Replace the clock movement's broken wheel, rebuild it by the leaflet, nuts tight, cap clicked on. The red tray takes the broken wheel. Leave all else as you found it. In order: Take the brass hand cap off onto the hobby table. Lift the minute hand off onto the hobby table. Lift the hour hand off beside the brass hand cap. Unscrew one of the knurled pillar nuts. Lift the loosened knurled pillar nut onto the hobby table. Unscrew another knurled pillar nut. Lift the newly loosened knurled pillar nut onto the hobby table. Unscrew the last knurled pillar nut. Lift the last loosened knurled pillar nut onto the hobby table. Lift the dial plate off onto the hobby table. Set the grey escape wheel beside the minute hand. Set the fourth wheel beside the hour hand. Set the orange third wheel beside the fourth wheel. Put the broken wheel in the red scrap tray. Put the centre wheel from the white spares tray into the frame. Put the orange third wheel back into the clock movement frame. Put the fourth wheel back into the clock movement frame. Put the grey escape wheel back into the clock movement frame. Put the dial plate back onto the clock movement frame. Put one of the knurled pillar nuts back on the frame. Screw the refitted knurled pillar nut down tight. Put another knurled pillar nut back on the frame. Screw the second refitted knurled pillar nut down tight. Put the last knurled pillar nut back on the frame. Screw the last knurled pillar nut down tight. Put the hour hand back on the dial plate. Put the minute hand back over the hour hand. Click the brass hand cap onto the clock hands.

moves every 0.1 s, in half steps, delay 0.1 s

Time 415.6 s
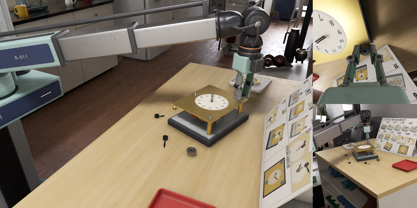C530 R567596434500600500582500557024e542543437

R500500496500388500500
R501500497499434498500
hold
hold
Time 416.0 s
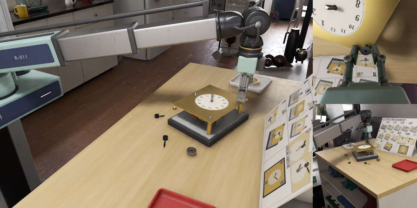C530 R567596433500600500537500593035e542543437

R500500500500498500500
hold
hold
R500500500500550500500
R500500500500600500500
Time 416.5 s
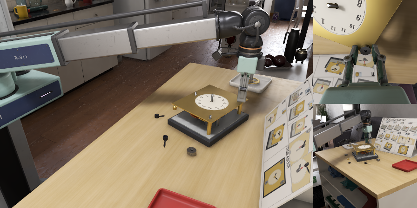C530 R567596434500600500535500594035e542543437

R500500500500640500500
R500500500500654500500
R500500500500660500500
R500500500500662500500
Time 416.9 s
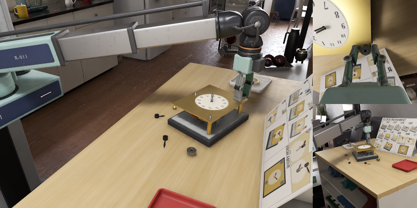C530 R567596434500600500583500555034e542543437

R500500500500662500500
R500500500501662502500
R500500500501662502500
R500500500500664500500
